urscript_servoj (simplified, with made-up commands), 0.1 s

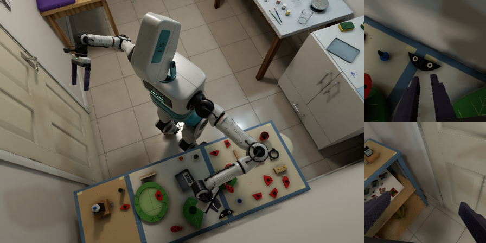R joints -27 54 68 125 -83 89 11, 368 -429 234, 68 34 -65, 12 -93 -36, 128. L joints 65 91 -72 112 64 -98 -60, 336 578 85, -6 46 -89, 99 15 1, 21. Torso joints 382. Base. Camera 458 495 1339, -26 -28 -92, -67 74 -3
right: servoj([-0.4796, 0.9349, 1.1948, 2.1873, -1.4436, 1.5522, 0.1888])
right: rq_move(0)
left: servoj([1.1407, 1.5808, -1.2494, 1.9603, 1.1124, -1.7072, -1.0452])
left: rq_move(213)
set_torso([0.382])
set_base([0.000, 0.000, 0.0000])

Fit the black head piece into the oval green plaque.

left: servoj([1.1388, 1.5935, -1.2462, 1.9344, 1.1296, -1.7046, -1.0573])
set_base([0.000, 0.000, 0.0001])
